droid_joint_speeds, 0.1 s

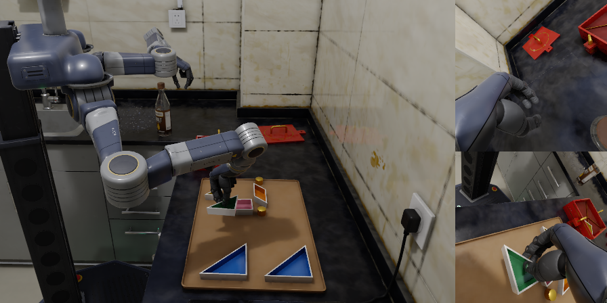R joints 81 75 -84 82 104 -98 -98, 375 -393 92, 2 -11 -99, -20 97 -11, 0, tips 15 41 124, 24 54 125, 6 54 125, -10 41 57, -22 41 52. L joints -8 90 82 87 -52 -105 -96, 514 379 201, 0 0 -100, -90 43 0, 18, tips 15 -31 124, 23 -64 126, 6 -64 125, -10 -40 66, -21 -39 60. Torso joints 550. Base. Camera 26 -1188 684, 37 81 -45, 91 -41 0

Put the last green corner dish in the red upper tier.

[-0.08, 0.00, 0.12, 0.65, -0.01, 0.56, 1.49, 1.00, 0.000, 0.000, 0.000, 0.000, 0.000, 0.000, 0.000, 0.000, 0.000, 0.000, 0.000, 0.000, 0.000, 0.000, 0.000, 0.00, -0.01, 0.01, 0.00, 0.01, 0.01, 0.00, 0.81, 0.000, 0.000, 0.000, 0.000, 0.000, 0.000, 0.000, 0.000, 0.000, 0.000, 0.000, 0.000, 0.000, 0.000, 0.000, 0.006, 0.000, 0.000, 0.00]
